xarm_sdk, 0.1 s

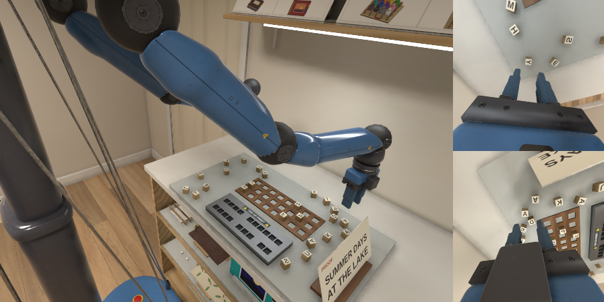R 621 -419 971, 0 0 -100, -98 19 0, 35. L 640 68 980, 0 0 -100, -85 53 0, 35. Base. Camera -104 -613 1502, 59 63 -51, 75 -66 4
right.set_servo_cartesian([621.2, -419.5, 971.3, 179.9, 0.1, -101.0])
right.set_gripper_position(312)
left.set_servo_cartesian([639.7, 67.9, 980.0, 179.8, 0.0, -121.7])
left.set_gripper_position(312)
base.move(0.0, 0.0, 0.0)

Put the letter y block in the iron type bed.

right.set_servo_cartesian([631.4, -423.6, 970.8, 179.8, 0.1, -108.5])
left.set_servo_cartesian([640.5, 67.0, 971.6, 179.8, 0.0, -117.2])
base.move(0.1, 0.0, 0.0)
